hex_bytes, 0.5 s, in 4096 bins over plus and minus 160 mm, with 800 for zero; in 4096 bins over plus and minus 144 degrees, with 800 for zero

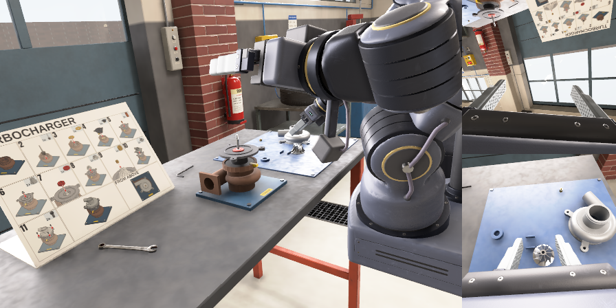R 204 306 1123, -59 67 45, 60 1 80, 54. L 29 43 471, -53 7 85, -83 -27 -49, 110. Base. Camera 394, -3 32 95, 100 10 0

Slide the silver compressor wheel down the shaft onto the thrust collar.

71782B8CD7FA7FF8048297FC7FB805800800800000800800800
